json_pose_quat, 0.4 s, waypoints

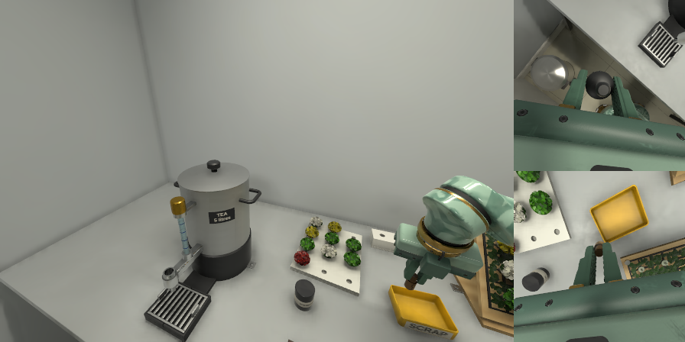R 388 -449 901, 17 -20 -97, -77 -64 -1, 12. L 497 280 989, 42 -11 -90, -26 -97 0, 35. Base. Head -20 23. Camera 217 -32 1269, 87 -31 -39, -34 -94 0
{"right": {"position": [0.388, -0.449, 0.901], "rotation": [0.053, 0.898, -0.419, 0.121], "gripper": 0.012}, "left": {"position": [0.497, 0.280, 0.989], "rotation": [0.028, 0.966, -0.129, 0.221], "gripper": 0.035}, "base": [0.000, 0.000, 0.000], "head": [-0.349, 0.401]}

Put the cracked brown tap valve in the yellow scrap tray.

{"right": {"position": [0.367, -0.501, 0.856], "rotation": [0.056, 0.898, -0.419, 0.121], "gripper": 0.000}, "left": {"gripper": 0.024}, "head": [-0.346, 0.401]}
